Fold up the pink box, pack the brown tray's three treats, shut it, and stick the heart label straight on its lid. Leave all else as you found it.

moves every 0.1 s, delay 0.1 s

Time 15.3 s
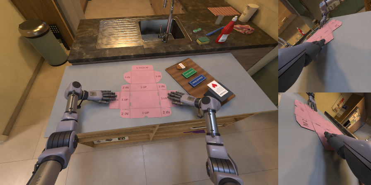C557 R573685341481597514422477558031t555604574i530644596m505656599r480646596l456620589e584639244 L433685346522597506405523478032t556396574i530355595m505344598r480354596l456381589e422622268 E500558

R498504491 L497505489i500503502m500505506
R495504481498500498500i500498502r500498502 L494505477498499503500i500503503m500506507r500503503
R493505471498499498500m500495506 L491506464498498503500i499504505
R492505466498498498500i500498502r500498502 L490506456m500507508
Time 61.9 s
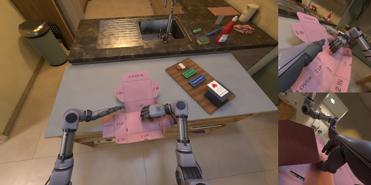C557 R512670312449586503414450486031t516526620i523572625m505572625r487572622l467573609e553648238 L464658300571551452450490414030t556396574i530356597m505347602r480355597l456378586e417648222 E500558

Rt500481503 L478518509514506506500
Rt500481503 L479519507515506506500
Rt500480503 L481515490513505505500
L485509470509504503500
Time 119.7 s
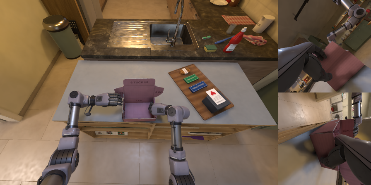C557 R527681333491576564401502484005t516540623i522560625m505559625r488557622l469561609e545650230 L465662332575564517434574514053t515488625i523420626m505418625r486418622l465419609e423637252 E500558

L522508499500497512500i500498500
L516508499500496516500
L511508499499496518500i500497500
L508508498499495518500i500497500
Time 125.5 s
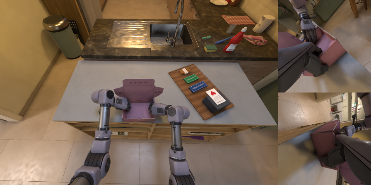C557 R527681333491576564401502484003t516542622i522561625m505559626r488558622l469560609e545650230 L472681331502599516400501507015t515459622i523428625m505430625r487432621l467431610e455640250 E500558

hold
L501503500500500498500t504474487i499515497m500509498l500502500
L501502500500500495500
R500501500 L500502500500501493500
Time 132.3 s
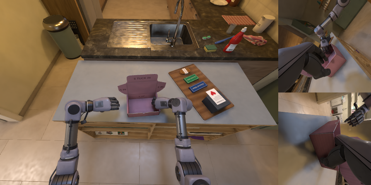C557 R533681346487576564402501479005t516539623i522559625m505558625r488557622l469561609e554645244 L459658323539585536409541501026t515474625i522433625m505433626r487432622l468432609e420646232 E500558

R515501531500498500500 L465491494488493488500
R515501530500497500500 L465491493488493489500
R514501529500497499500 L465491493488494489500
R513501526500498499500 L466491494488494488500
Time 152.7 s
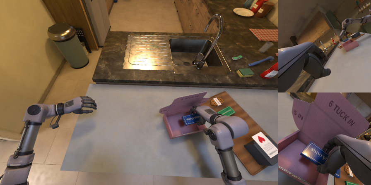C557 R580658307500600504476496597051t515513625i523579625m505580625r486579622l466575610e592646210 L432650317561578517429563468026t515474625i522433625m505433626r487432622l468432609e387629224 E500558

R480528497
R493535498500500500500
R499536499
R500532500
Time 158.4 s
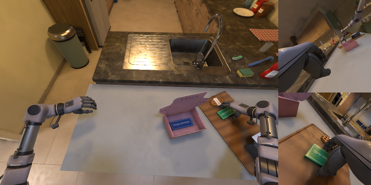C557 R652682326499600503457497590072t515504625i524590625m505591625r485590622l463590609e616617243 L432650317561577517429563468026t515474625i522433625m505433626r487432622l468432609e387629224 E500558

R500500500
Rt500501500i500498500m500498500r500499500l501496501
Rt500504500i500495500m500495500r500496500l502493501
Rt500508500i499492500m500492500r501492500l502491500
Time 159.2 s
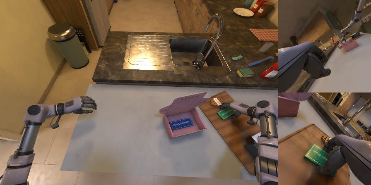C557 R652682326499600503456497590055t515511625i523580626m505580626r486580622l466577610e616617244 L432650317561577517429563468026t515474625i522433625m505433626r487432622l468432609e387629224 E500558

Rt501508499i500499499m500502499r500499499
Ri500499500
Rt500509499i500496500m500498499r500501500l500498500
hold
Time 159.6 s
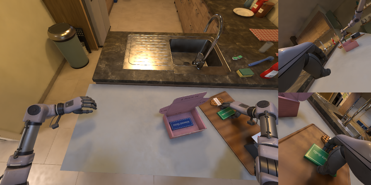C557 R652682326499600503456497590055t516511624i524581625m505581625r486580622l466577609e616617244 L432650317561577517429563468026t515474625i522433625m505433626r487432622l468432609e387629224 E500558

Rm500497500
Rr500499500
R500498500
R500487500
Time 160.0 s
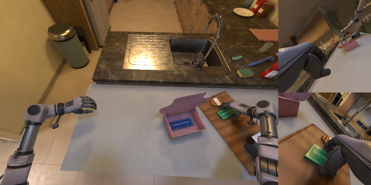C557 R652682326499600503456497590054t515512624i524581625m505581625r486581622l466575609e616617243 L432650317561577517429563468026t515474625i522433625m505433626r487432622l468432609e387629224 E500558

R500475500
R500464500
R498458499500501500500
R487462495500502500500
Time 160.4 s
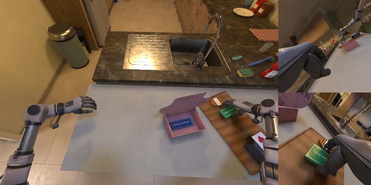C557 R652672326499600503456497590054t515512624i524581625m505581625r486581622l466575609e619616239 L432650317561577517429563468026t515474625i522433625m505433626r487432622l468432609e387629224 E500558

R472469490500503500500
R459483486500504501500
R451494485500505501500
R448499485500505501500
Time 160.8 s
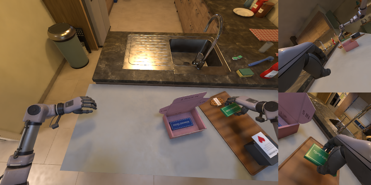C557 R641659322500600503460498592054t515512624i524581625m505581625r486581622l466575609e627613223 L432650317561577516429563468026t515474625i522433625m505433626r487432622l468432609e387629224 E500558

R447499484501504501500
R448499486501504501500
R448498487500504501500
R447499489500504501500
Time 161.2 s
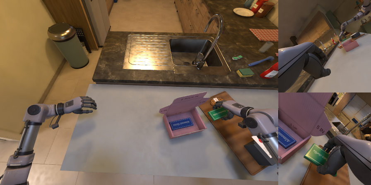C557 R619659315500600503467497594054t515512624i524581625m505581625r486581622l466575609e629613210 L432650317561577516429563468026t515474625i522433625m505433626r487432622l468432609e387629224 E500558

R447499490500503501500
R447498490500503500500
R447498491500503500500
R448499491500503501500
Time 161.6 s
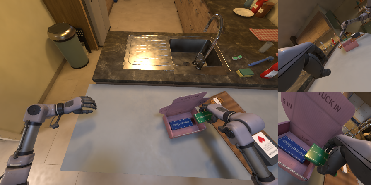C557 R596658310500600504472496596054t515512624i524581625m505581625r486581622l466575609e616630207 L432650317561577517429563468026t515474625i522433625m505433626r487432622l468432609e387629224 E500558

R450500491499503500500
R456508492499502500500
R463517494500501500500
R480527496
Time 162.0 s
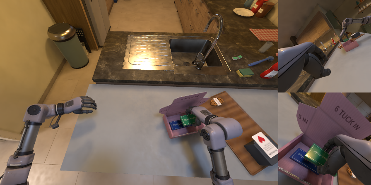C557 R574659306499600504477496597054t515512624i524581625m505581625r486581622l466575609e582650210 L432650317561578517429563468026t515474625i522433625m505433626r487432622l468432609e387630224 E500558

R494533499499500500500
R501532501
R500527502
R499523502
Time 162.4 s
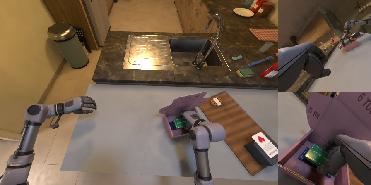C557 R569672305500600503477497597054t515512624i524581625m505581625r486581622l466575609e569653206 L432650317561577517429563468026t515474625i522433625m505433626r487432622l468432609e387629224 E500558

R499517502
R500508502
R500502501
hold
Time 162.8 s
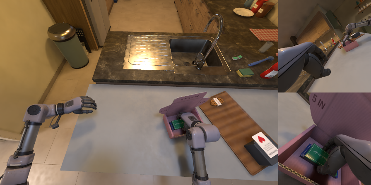C557 R569679306499600503477497597054t515512624i524581625m505581625r486581622l466575609e567653205 L432650317561577517429563468026t515474625i522433625m505433626r487432622l468432609e387629224 E500558

hold
Rt500504500i500498500m500498500
Rt500499500i500499500m500499500r500499500
Ri500501500m500501500r500501500l500501500
hold
Rt500499500i500502500m500502500r500502500l500502500
Rm500502500r500502500l500502500
Rt500495500i500505500m500505500r500505500l499505500
Rt500495500i501506500m500506500r499506500l498508500
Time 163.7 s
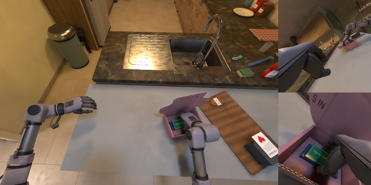C557 R569679306499600503477497597059t515510624i524583625m505583626r486583622l466577609e567653205 L432650317561577517429563468026t515474625i522433625m505433626r487432622l468432609e387629224 E500558

Rl498509500
hold
hold
Rl500501500
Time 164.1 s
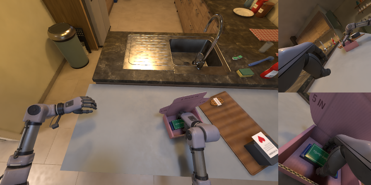C557 R569679306499600503477497597069t515505624i524589625m505589626r485589622l464587610e567653205 L432650317561577517429563468026t515474625i522433625m505433626r487432622l468432609e387629224 E500558

hold
hold
R500478500t500499500i500501500m500501500r500501500l500501500
R501456500
R508450502
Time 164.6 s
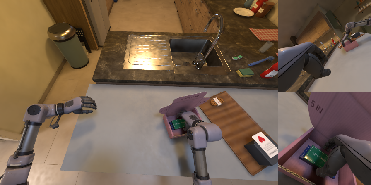C557 R568676306499600503477497597070t515504624i524589625m505589626r485589622l463589609e568653206 L432650317561577517429563468026t515474625i522433625m505433626r487432622l468432609e387629224 E500558

R517456503l500501500
R532471505500499499500
R545485507500498498500
R551494508501498498500
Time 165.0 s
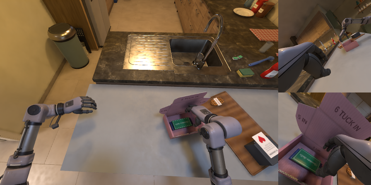C557 R579657308501600503476497597071t514504624i524590625m505590625r485590622l463589609e585649212 L432649317561577517429563468026t515474625i522433625m505433626r487432622l468432609e387629224 E500558

R551497508501498499500
R551497507501498499500
R552497508501498499500
R553497508501498499500
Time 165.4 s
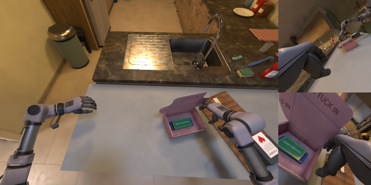C557 R601655312503600504473497596071t514504624i524590625m505590625r485590622l463589609e618628208 L432649317561577517429563468026t515474625i522433625m505433626r487432622l468432609e387629224 E500558

R551497509501498499500
R549498512501498498500
R547500517501498498500
R541503526501499498500
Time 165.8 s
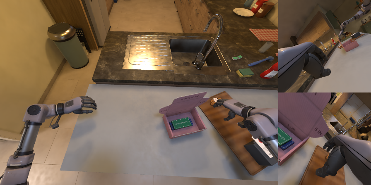C557 R621654315504600505470497595071t514504624i524590625m505590625r485590622l463589609e632609209 L432650317561577517429563468026t515474625i522433625m505433626r487432622l468432609e387629224 E500558

R534507535500499498500
R524511542
R519513546500498498500
R517513547
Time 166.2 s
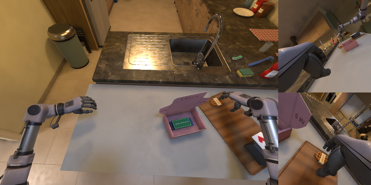C557 R638658332505600506468496595071t514504624i524590625m505590625r485590622l463589609e621619228 L432650317561577517429563468026t515474625i522433625m505433626r487432622l468432609e387629224 E500558

R515512545500499498500
R507507528
R501502510
hold
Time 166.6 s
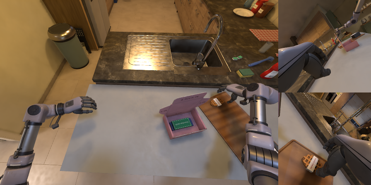C557 R643662347506600506466497594071t514504624i524590625m505590625r485590622l463589609e609616253 L432649317561577517429563468026t515474625i522433625m505433626r487432622l468432609e387630224 E500558

hold
hold
R500500501
R500507500
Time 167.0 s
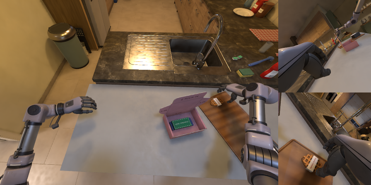C557 R643662347507600506466497594071t514504624i524590625m505590625r485590622l463589609e608616253 L432650317561577517429563468026t515474625i522433625m505433626r487432622l468432609e387629224 E500558

R500519500
R500528500
R501529500501501500500
R501526500
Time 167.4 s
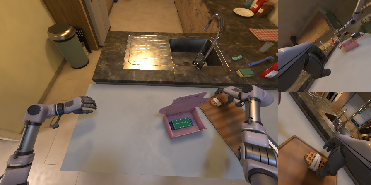C557 R643669347507600506466497594071t514504624i524590625m505590625r485590622l463589609e607616255 L432650317561577517429563468026t515474625i522433625m505433626r487432622l468432609e387629224 E500558

R501523500
R500518501
R500515501
R500512500
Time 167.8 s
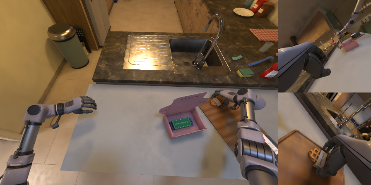C557 R644680347507600506467496594071t514504624i524590625m505590625r485590622l463589609e604615258 L432650317561577517429563468026t515474625i522433625m505433626r487432622l468432609e387629224 E500558

R500506500
hold
hold
Rt501502500i500498500m500499500r500499500l500499500
Rt501506500i499494500m500495500r500495500l501496500
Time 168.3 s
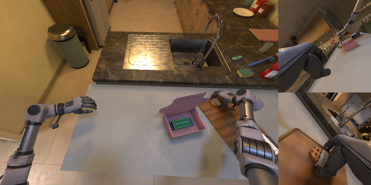C557 R644682348507600507467496594071t515504624i524589625m505590625r485590622l463589609e603614260 L432650317561577517429563468026t515474625i522433625m505433626r487432622l468432609e387629224 E500558

Rt500509500i499491500m500492500r501492500l501493500
Rt500510500i499488500m500490500r501490500l501493499
Rt500511500i499489500m500489500r501490500l501494499
Ri500495500m500495500r500495500l500499499
